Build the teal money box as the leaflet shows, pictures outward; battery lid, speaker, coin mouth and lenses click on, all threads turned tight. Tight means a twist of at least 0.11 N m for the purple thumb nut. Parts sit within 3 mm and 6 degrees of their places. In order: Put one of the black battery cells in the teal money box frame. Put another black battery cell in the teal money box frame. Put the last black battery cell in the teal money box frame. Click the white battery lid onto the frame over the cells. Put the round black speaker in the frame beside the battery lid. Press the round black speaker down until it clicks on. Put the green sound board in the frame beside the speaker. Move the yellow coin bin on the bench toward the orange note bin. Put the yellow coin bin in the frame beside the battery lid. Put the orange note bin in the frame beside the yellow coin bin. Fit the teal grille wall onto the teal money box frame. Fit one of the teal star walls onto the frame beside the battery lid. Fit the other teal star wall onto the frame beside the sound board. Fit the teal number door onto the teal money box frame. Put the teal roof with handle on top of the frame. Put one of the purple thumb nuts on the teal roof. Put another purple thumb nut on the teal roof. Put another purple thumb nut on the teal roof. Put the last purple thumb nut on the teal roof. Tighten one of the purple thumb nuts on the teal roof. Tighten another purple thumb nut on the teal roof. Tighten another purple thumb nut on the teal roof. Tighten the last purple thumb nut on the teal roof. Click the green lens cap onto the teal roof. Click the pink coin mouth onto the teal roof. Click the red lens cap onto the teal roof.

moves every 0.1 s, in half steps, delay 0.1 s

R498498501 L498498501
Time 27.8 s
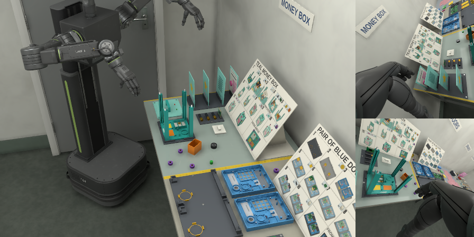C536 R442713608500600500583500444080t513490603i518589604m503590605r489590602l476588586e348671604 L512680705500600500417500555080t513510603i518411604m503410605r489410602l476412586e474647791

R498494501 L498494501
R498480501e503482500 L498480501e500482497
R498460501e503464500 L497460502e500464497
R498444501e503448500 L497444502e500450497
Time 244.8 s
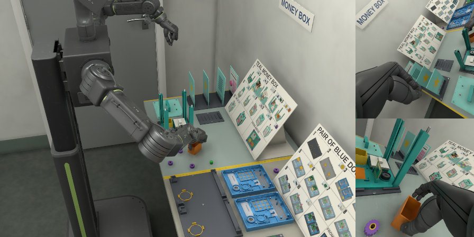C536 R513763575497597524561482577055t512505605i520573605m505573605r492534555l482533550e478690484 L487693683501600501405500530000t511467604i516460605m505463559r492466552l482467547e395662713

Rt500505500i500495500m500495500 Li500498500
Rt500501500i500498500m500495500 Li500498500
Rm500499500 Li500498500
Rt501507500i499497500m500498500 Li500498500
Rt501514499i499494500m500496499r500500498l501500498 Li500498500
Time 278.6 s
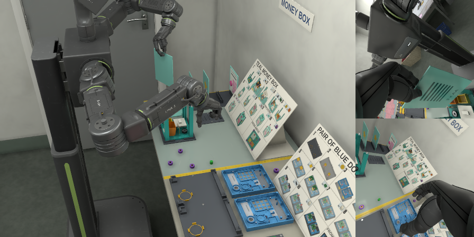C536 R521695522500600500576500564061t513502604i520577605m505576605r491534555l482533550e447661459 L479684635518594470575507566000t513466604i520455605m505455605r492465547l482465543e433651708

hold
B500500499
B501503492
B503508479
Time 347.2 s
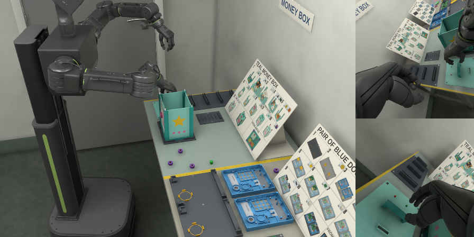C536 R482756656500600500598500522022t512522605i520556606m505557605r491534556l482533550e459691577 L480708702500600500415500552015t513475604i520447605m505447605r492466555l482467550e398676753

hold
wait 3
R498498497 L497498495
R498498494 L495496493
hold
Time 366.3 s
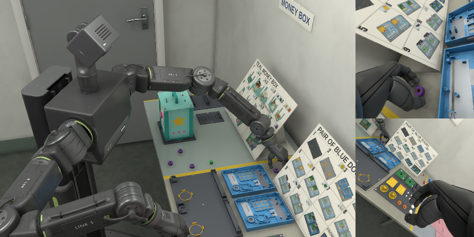C536 R491708409500600500598500519022t513521605i520556605m505556605r492534555l482533550e396675389 L595770539500600500416500555030t513482604i520439605m505439605r492466555l482467550e517691583

L498502501
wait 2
Lt500497500i500502500m500502500
Lt500495500i500505500m500504500
Lt500495500
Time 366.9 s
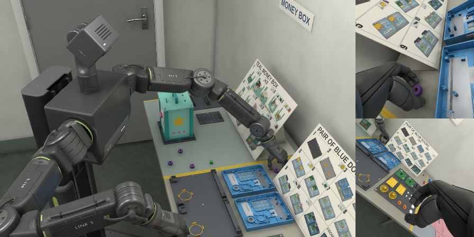C536 R491708409500600500598500519022t513521605i520556605m505556605r492534555l482533550e396675389 L595771539500600500416500554027t513480604i520441605m505441605r492466555l482467550e517692583

Lt500495500i500505500m500504500
Lt500496500i500505500m500504500
Lt500496500i500505500m500504500
Lt500496500i500505500m500504500
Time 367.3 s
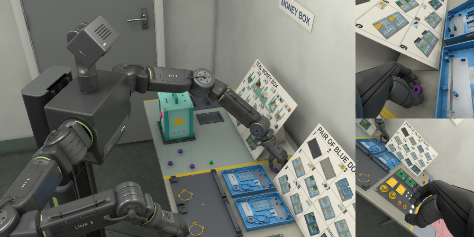C536 R491708409500600500598500519022t513521605i520556605m505556605r492534555l482533550e396675389 L595771539500600500416500555017t513476604i520447605m505446605r492466555l482467550e517692583

Lt500501500m500504500
Lt500499500i500501500m501500500
Lt501493498i499503499m500502499
Lt501486496i499505498m500503498r500500498l501500498
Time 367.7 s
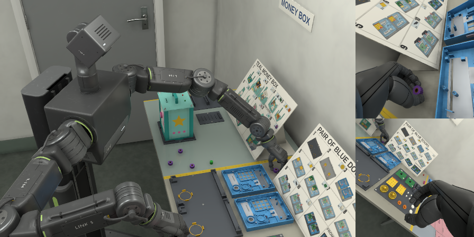C536 R491708409500600500598500519022t513521605i520556605m505556605r492534555l482533550e396675389 L595770539500600500416500554016t513476605i520448606m505447605r492466555l482467550e517692583

Lt502483494i499507497m500506497
Lt501485495r500500498
Li499508498m500507498r500500498l500500498
Lr500500498
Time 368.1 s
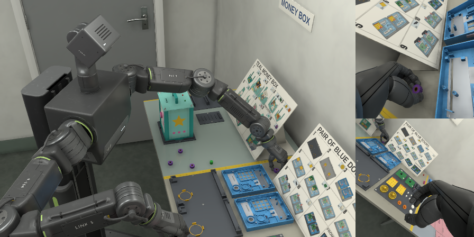C536 R491708409500600500598500519022t513521605i520556605m505556605r492534555l482533550e396675389 L595771539500600500416500554013t513473604i521448605m506447605r492466553l482467548e517692583

Lm499507497r500500498l500500498
hold
Lt502486496i498508497r500500498l501499498
hold
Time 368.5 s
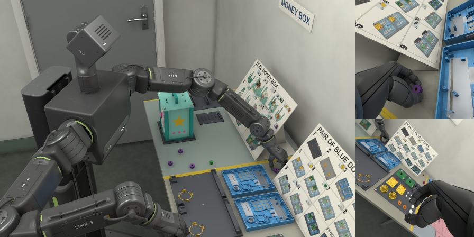C536 R491708409500600500598500519022t513521605i520556605m505556605r492534555l482533550e396675389 L595770539500600500416500554013t512473604i521449606m505448605r492466551l482467546e517692583

L498488501
L498466501m500506498r499500498l500500498
L489440495
L472418485500496500500
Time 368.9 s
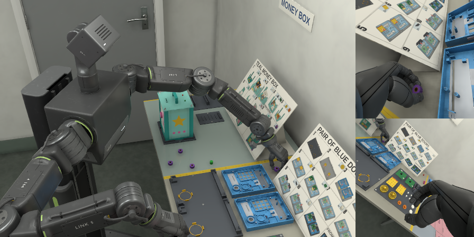C536 R491708409500600500598500519022t513521605i520556605m505556605r492534555l482533550e396675389 L595766539500600500416500555013t512474604i520449605m505448605r492466549l482466543e517688585

L447414473500492500500r500499499l500499499
L419422457500488500500e489424547
L399432446500484500500e485444545
L390438437500482500500
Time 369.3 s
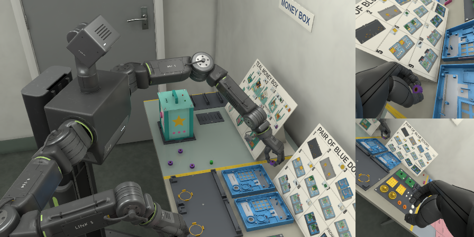C536 R490708409500600500598500519022t513521605i520556605m505556605r492534555l482533550e396675389 L584753533500600500413500550013t512474604i520449605m505448605r492465548l482465543e516675592

R498498501 L389440436500480500500r500499499
L388444434498480501500
L387444435498480501500
L387446435498482501500e504474485
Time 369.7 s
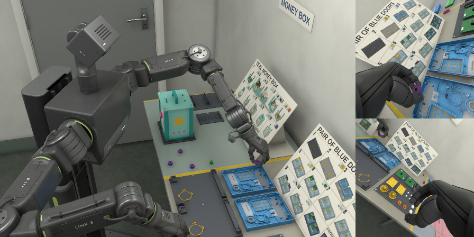C536 R491708409500600500598500519022t513521605i520556605m505556605r492534555l482533550e396675389 L566744522500600500408500539013t512474604i520449605m505448605r492464547l482465542e515671595

L387446435500482500500
L387446435501482502500
L387446435501482502500e514460444
L387446435501482502500e515452431
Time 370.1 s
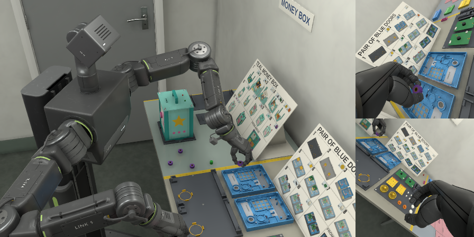C536 R490708409500600500598500519022t513521605i520556605m505556605r492534555l482533550e396675389 L547735511500600500404501529013t512474604i520449605m505448605r492464547l482465542e516666590

L387446435500482503500e510430413
L384446435500480503500e500410392
L385446436501480502500e486390378
L385446436501480502500e467380369
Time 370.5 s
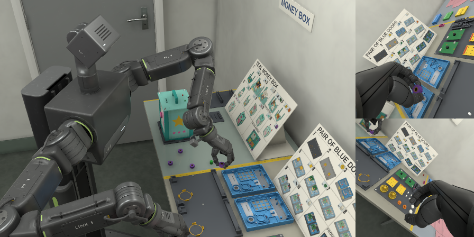C536 R491708409500600500598500519022t513521605i520556605m505556605r492534555l482533550e396675389 L528726500500600499402500519013t512474604i520449605m505448605r492464547l482465542e517652574

L386446438501482502500e448378366
L390448440501482502500e427380368
L400454448501484502500e424402385
L420464458501486502500e431428412
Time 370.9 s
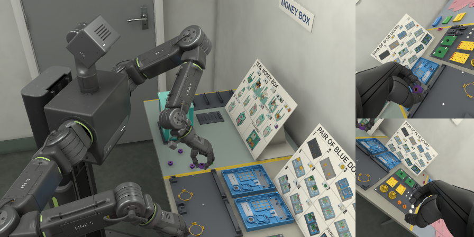C536 R490708409500600500598500519022t513521605i520556605m505556605r492534555l482533550e396675389 L511718489500600499400500509013t512474604i520449605m505448605r492464547l482465542e507633553

L443474471500490500500e452456441
L468486486e473478468
Le488492486
hold
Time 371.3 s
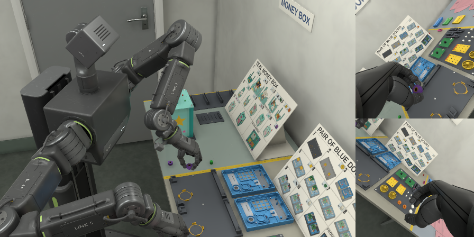C536 R490708409500600500598500519022t513521605i520556605m505556605r492534555l482533550e396675389 L504714485500600499400500504013t512474604i520449605m505448605r492464547l482465542e500627546

L497500502501500502500
L498498501
hold
hold
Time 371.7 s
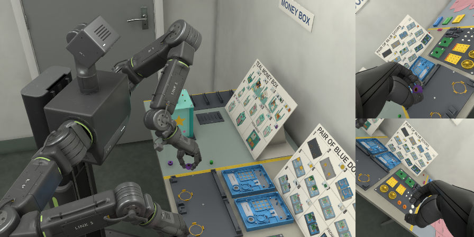C536 R490708409500600500598500519022t513521605i520556605m505556605r492534555l482533550e396675389 L503714485500600500400500504013t512474604i520449605m505448605r492464547l482465542e500627545

hold
B497505502
B493513506
B487523511
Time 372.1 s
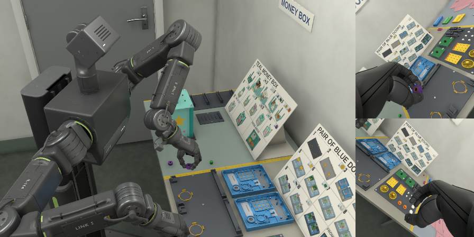C536 R491709411500600501598500520022t513521605i520556605m505556605r492534555l482533550e396675392 L503715488500600501400500503013t512474604i520449605m505448605r492464547l482465542e500627549

B482532516
B477540519
B473546522
B470551525
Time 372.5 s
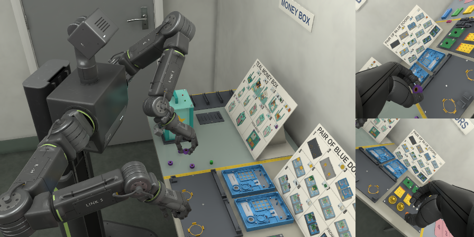C536 R492708435500600500597500526022t513521605i520556605m505556605r492534555l482533550e399675409 L501714513500600500400500498013t512474604i520449605m505448605r492464547l482465542e493627573

B468554527
Lt503486496m500507497 B467557528
B466558528
L498500504 B466557528
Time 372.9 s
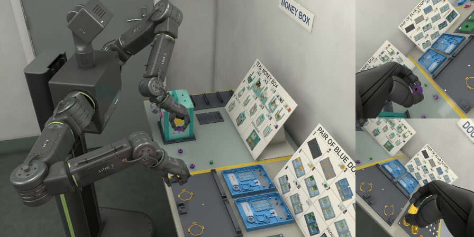C536 R492708470500600500594500534022t513521605i520556605m505556605r492534555l482533550e401675436 L494714547500600500401500489013t513474604i520449605m505448605r492464547l482465542e482627606

B468554527
B471550525
B474545522
B478538518
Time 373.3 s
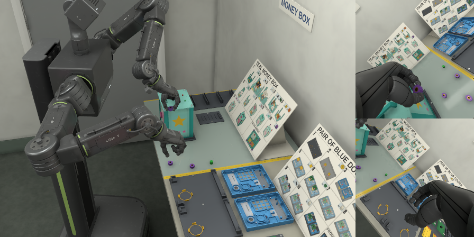C536 R489708501500600500591500541022t513521605i520556605m505556605r492534555l482533550e402675460 L485714579500600500402500482013t514474605i520449605m505448605r492464547l482465542e469627636

B482530515
B487522511
B493513506
hold
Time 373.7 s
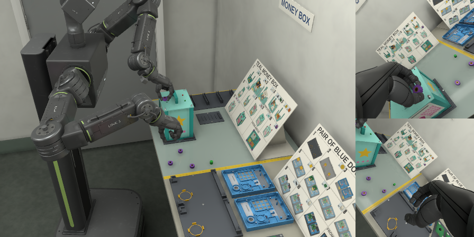C536 R487708516500600500590500544022t513521605i520556605m505556605r492534555l482533550e401675472 L480714593500600500402500479013t514474605i520449605m505448605r492464547l482465542e462627649

hold
hold
Lt500486495m500506498
hold
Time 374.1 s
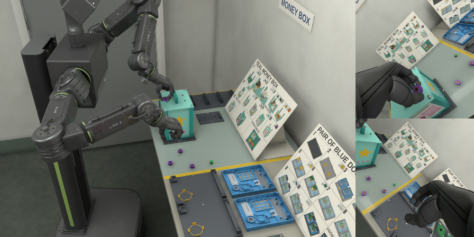C536 R488709514500600501590500544022t513521605i520556605m505556605r492534555l482533550e401675471 L481715591499600500402500479013t514474604i520449605m505448605r492464547l482465542e462627649

hold
hold
hold
hold
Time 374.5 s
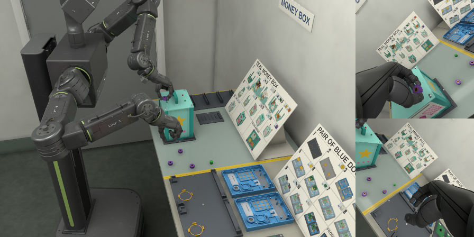C536 R488708515500600500590500544022t513521605i520556605m505556605r492534555l482533550e401675472 L481714592500600500402500479013t512474604i520449605m505448605r492464547l482465542e462627649

hold
hold
L497510502
L498524501
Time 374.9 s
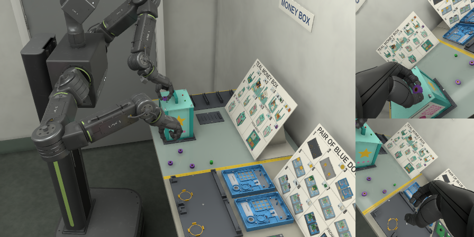C536 R487708515500600500590500544022t513521605i520556605m505556605r492534555l482533550e401675472 L481715592500600500402500479013t512474604i520449605m505448605r492464547l482465542e463627649

L497530500
L498528501497502500500
L497518502
hold
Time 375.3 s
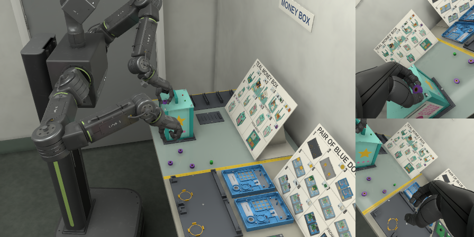C536 R488708515500600500590500544022t513521605i520556605m505556605r492534555l482533550e401675472 L481720592500600499402500479013t512474604i520449605m505448605r492464547l482465542e464630648

L497502502500500500500
hold
hold
hold
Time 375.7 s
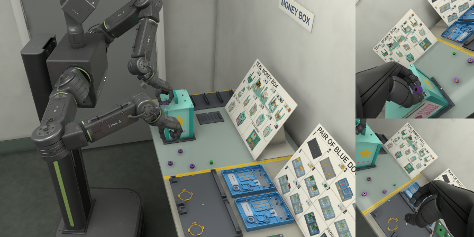C536 R488708515500600500590500544022t513521605i520556605m505556605r492534555l482533550e401675472 L481720592500600499402499479013t512474604i520449605m505448605r492464547l482465542e465630647

hold
Lt503486496m500507497
L499500506
hold
hold
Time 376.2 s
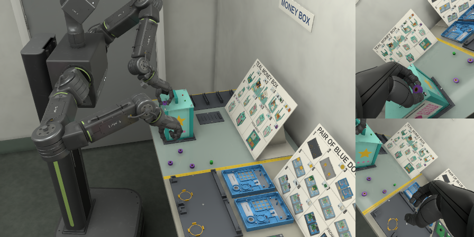C536 R488708515500600500590500544022t513521605i520556605m505556605r492534555l482533550e401675472 L481720592500600499402499479013t514474604i520449605m506448605r492464547l482465542e465630648

hold
L498506501
L498514501
L497518500
